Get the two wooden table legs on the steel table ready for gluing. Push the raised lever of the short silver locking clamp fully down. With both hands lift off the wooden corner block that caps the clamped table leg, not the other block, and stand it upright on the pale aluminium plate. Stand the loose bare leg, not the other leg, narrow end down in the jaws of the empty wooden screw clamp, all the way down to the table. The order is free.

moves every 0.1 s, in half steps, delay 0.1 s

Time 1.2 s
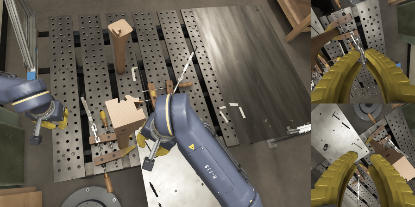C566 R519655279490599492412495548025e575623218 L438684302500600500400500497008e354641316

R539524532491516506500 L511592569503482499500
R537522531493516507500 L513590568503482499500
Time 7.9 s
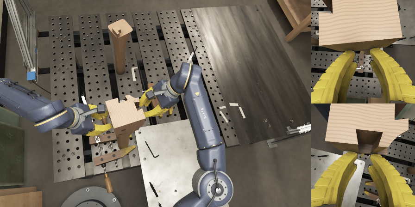C566 R516686320447582480464500593025e565654249 L479686306553582520536500407030e376673326

R488480497499500502497 L512478503
R486466496 L511466502
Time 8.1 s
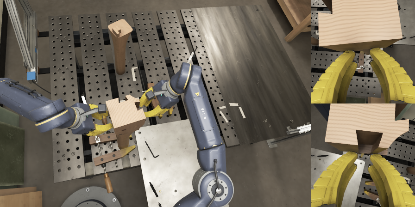C566 R517686320447582480464500593025e566654249 L480686306553583520536500407030e377673326

R486460496 L510460504
R486464496 L510464504
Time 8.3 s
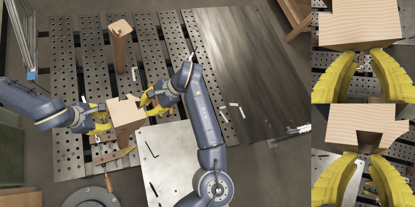C566 R517683320447582480464500593025e565652249 L480683306553583520536500407030e377670326

R485470498 L510470504
R485480498 L510482504
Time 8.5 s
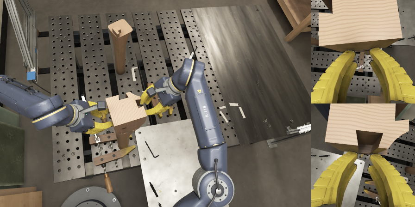C566 R517679320447582480464500593025e564650249 L480679306553583520536500407030e378668325

hold
hold
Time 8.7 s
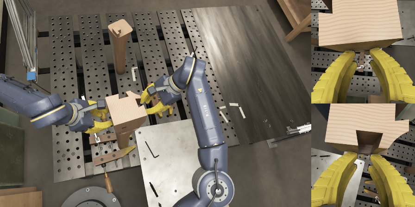C566 R517677320447582480464500593025e563648249 L480677306553583520536500407030e378666325

R484496495 L511496502
hold
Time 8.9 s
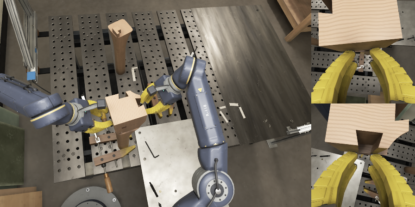C566 R517677320447582480464500593025e563648249 L480677306553583520536500407030e378666325

hold
R491482492 L517484499
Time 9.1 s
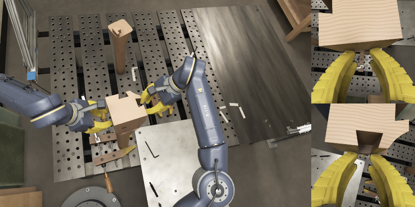C566 R517677320447582480464500593025e563649249 L480677306553583520536500407030e378666325

R501472484499502502500 L526472493502502497500
R525476464499504502500 L548478474502504497500
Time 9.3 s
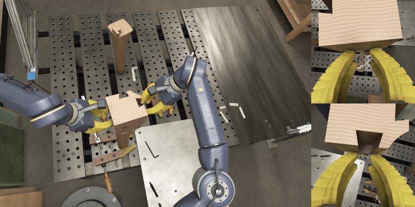C566 R518676319447582480464500593025e563648249 L481676305553583520536500407030e378666325

R547492445499506502500 L570492457501504498500
R565500432499506502500 L588502447503506499500e597492493
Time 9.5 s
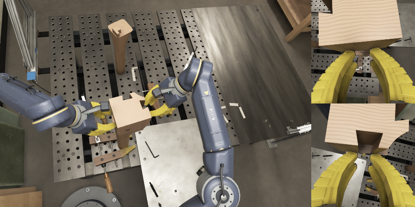C566 R522674315447582481466500594025e566647245 L485674302553582519534500406030e382664325

R571502427499506502500 L592502442501506498500
R568500427499508502500 L590502441501506498500
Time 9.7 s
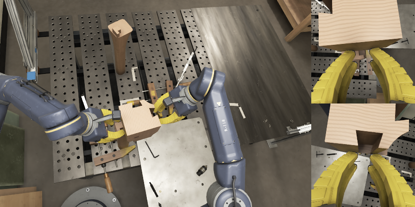C566 R531675308446582482468499595025e573648238 L494675296553583518532500405030e391663324

R571502427497508501500 L593500441502506497500
R571500427497506501500 L594502442502508497500
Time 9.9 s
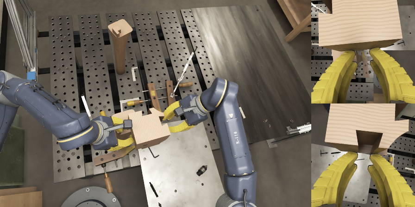C566 R539675301446582484470499596025e580649230 L502675289553583517530500405030e401662323

R571502427497506501500 L593502441501508498500
R570502428499508502500 L593502441501506498500e597500467
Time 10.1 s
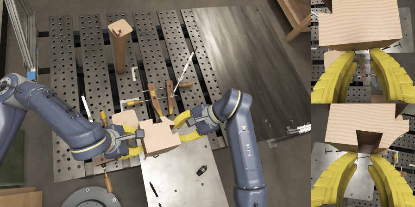C566 R548676294445582485472499596025e585649221 L510676283554583515527500404030e411660320

R571506427499508502500 L593506441500506496500
R570510428497508501500 L592512442500508496500
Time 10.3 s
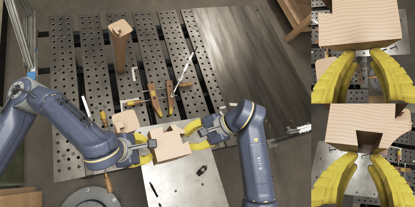C566 R555677288445582486474499597025e590650213 L517676278554583514526500403030e421660317

R566520431497508501500 L590520444502508497500
R565532432499508502500 L588532445502508497500
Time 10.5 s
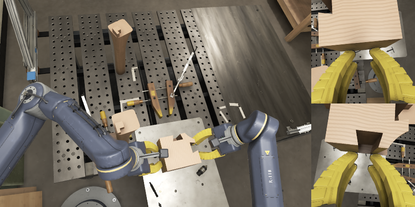C566 R566679279445582488477500597025e593651205 L527679270555583512522500403030e429661313

R561544435499508502500 L583544449502508497500
R552558441497508501500 L576560456499508497500
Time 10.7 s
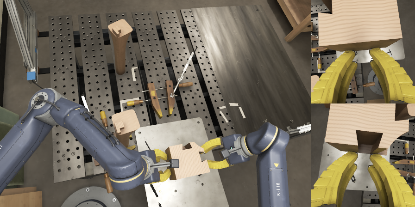C566 R574683272444582490480499598025e596653197 L535683264555583511519500402030e437662309

R542572449497508501500 L567572462499508497500
R531584458497508501500 L557584470500508496500e535546479
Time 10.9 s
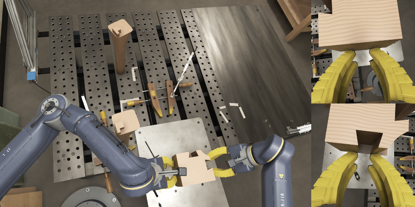C566 R581690266444582491483499598025e599657190 L542690260555583509517500401029e444666306

R522592466499508502500 L546592480502506497500
R511600476499508502500 L534598488502506497500
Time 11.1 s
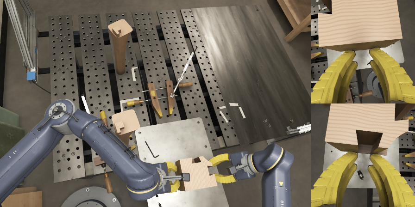C566 R585699262444582492485499599025e600662184 L546700257556583508514500401030e447671304

R501604484 L526602493499506497500e508562495
R494606491497506501500 L517604499499504497500e498554499
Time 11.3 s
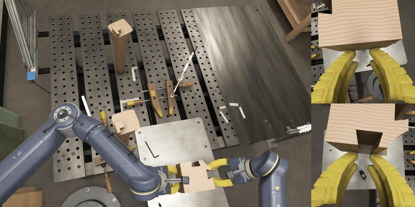C566 R588710260443582494488499599025e601667180 L549711255556583507512500401030e449677303

R487606494 L512604503501504498500e496560500
R487608494499506502500 L512604503502504497500e494572498
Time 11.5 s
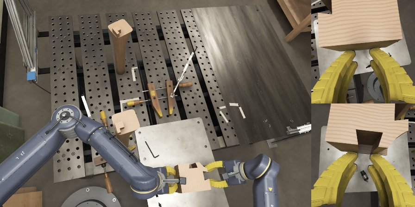C566 R588722259443582494490500599025e602672179 L549722255556583506510500401030e448683304

R486608496499506502500 L511606505502504497500
R486608496499506502500 L510606504501504498500
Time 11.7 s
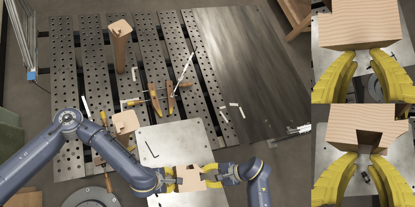C566 R588733259443582495491500600025e602676178 L549734256556582505508500400029e447691304

R485608498 L511604505501504498500
R487608499500506500500 L511604505501504498500
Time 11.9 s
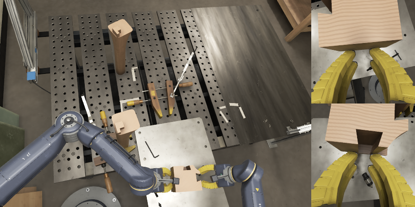C566 R588745258443582496493500600025e602681178 L549746256556583504506500400029e445699303

R485604498 L510600504500504496500
R485588498499504502500 L511584502
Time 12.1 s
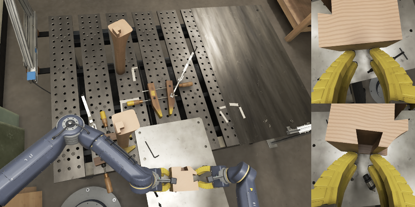C566 R588753258443582497494500600025e602685178 L549754256556583503505500400029e444707302

R487570499499504502500 L511564502501502498500
R487548499 L511542502
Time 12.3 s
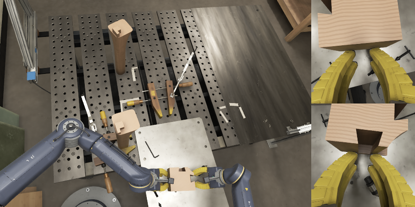C566 R588765258443582498496500600025e602689179 L549766257557582502504500400029e442714301

R486534500 L510526499
R486526503 L512518500
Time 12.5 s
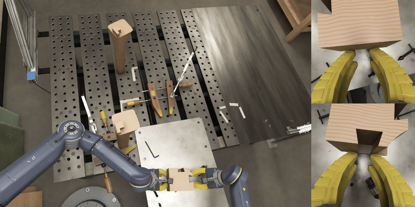C566 R588770258443582498497500600025e601692180 L549771257556583501503500400029e442718300

R487522501 L512516500
R486514500 L512508500
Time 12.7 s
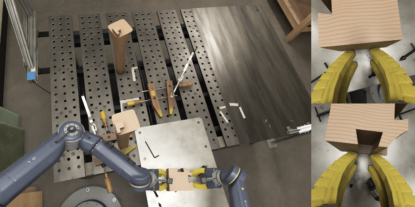C566 R588773258443582498497500600025e601693180 L549773257556583502503500400029e441719299

hold
L509500501
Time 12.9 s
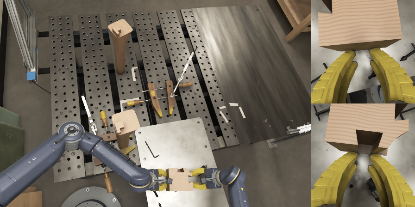C566 R589774257443582499497500600025e601694181 L549774257557582502503500400029e441720299

hold
R485500502499500502535 L507500500501498498530
R492500502 L497500501
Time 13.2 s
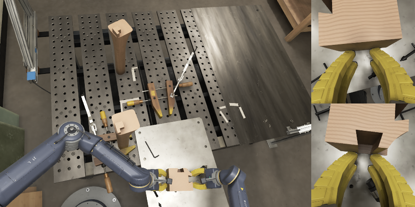C566 R588774258443582499497500600025e601694181 L549774257557582502503500400029e441720299

R499500502 L484496499500500500500
R508500503 L464486501501500503500
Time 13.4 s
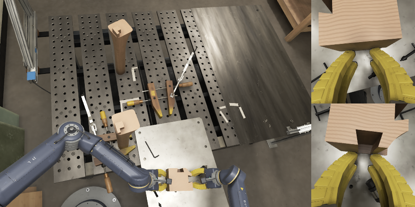C566 R588774258443582498497500600025e601694181 L549774257557582502503500400030e440721299

R516498501 L443474504504500505500
R523492501 L438468512513502513500
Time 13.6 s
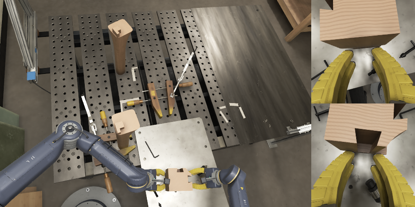C566 R588773258442582498497500600039e601694181 L547773257557582502503500400039e438720301

R529486502500500500540 L441468522524504522500
R529480511501500503540 L445468527528504527500
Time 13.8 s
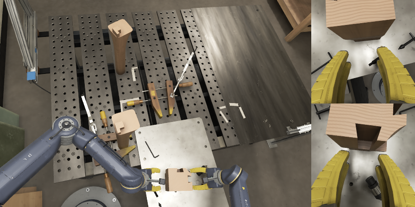C566 R591773258442582498497500600061e601694182 L538769258554584505502505400061e436715305

R520474525500502504533 L441470529528504527500
R501472539501504506500 L426466534520500525500
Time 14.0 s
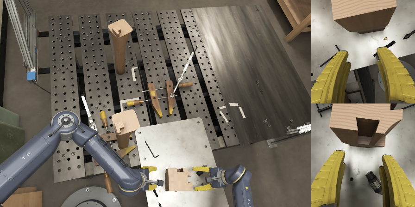C566 R594771258442582498497500600076e601693183 L534767260549587511500513401061e439705307

R486474548502506508500 L411464536511496519500
R477476551501506510500 L397466534497490505500
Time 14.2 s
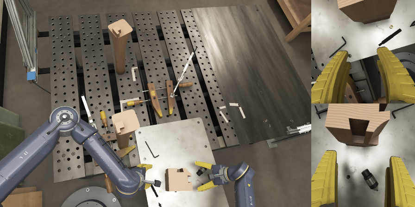C566 R595768263440580500498499600104e600693187 L526762264539590520498523403061e439695309

R475476553502506511500 L392470531483484494500
R474476552502506511500 L391472530474480488500
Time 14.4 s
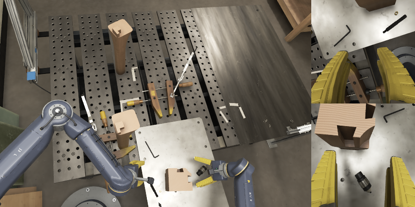C566 R593765268437578501501499600104e600693191 L515759267537590522500523403061e432691313

R474476552502508511500 L392472531474480488500
R475476553502508511500 L396472533475480487500
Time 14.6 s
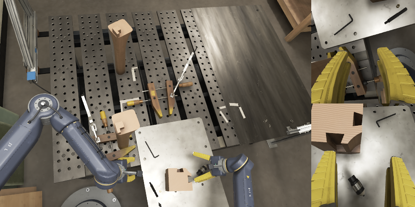C566 R591763272435576503502498600104e599694195 L506756270539590518506517402061e417693319

R475476553502506511500 L397472539476480485500
R475476550501506510500 L402472549477482483500
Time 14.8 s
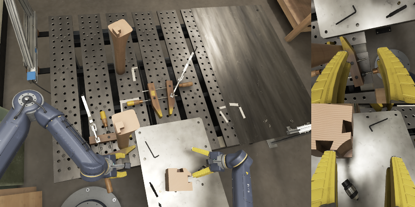C566 R587760279431572506506498600104e598694198 L493752274543589511515505401061e401696323

R472476551502506511500 L410472563482482484540
R473476549502506511500 L423474576486482484540
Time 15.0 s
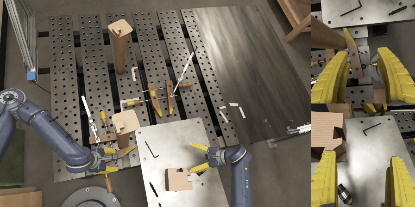C566 R584757285429570507508498600104e597695203 L482749279548587507522496403061e383700324

R473478549502506511500 L435474587492482483540
R470476550502508511500e488498533 L451476599496484483540
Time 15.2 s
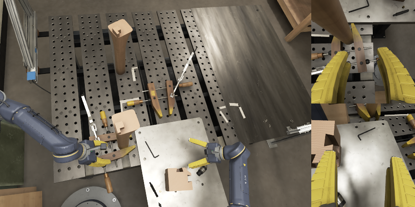C566 R582755290426567509510497599104e595695206 L474746286553585506528489405061e366701323

R469476549502508511500 L467478607501486484540
R469476549502506511500 L483482612507488485535e434494481
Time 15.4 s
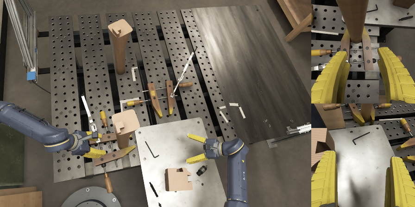C566 R578752295424564512513497599104e594695210 L468744297558581508533486407069e353702320

R468474546502506511500 L492484613511488486500e455494485
R465474547502506511500 L499484613513488487500e471498489
